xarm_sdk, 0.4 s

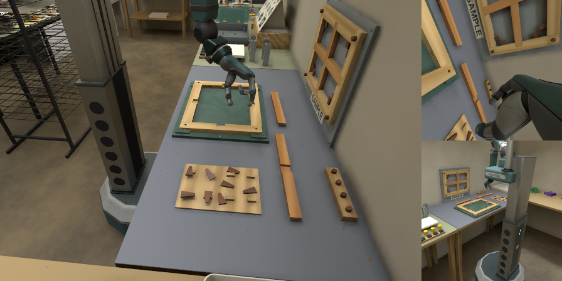R 492 -338 975, 1 -57 -82, 100 1 1, 28, tips 15 17 125, 15 76 125, 7 44 74. Base. Camera 447 -1039 1366, -5 79 -62, 100 7 1
arm.set_servo_cartesian([492.0, -337.7, 974.8, 179.3, 34.6, 90.1])
arm.set_gripper_position(244)
arm.move_thumb(15.2, 17.5, 124.5)
arm.move_index(15.4, 76.3, 125.4)
arm.move_middle(6.6, 43.8, 74.4)
base.move(0.0, 0.0, 0.0)

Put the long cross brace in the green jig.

arm.set_servo_cartesian([493.3, -336.2, 974.8, 179.4, 34.6, 90.2])
arm.set_gripper_position(242)
arm.move_thumb(15.4, 17.6, 124.6)
arm.move_index(15.4, 76.5, 125.5)
arm.move_middle(6.6, 43.9, 73.7)
base.move(-6.0, 0.1, -1.5)
